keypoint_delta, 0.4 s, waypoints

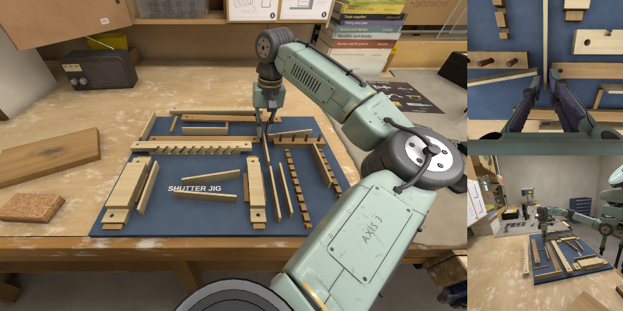R 96 383 516, 0 100 0, -100 0 0, 14. Base. Head 0 44. Camera 432, 0 69 72, 100 0 0

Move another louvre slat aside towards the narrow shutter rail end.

R462469475 B500500500 E500500
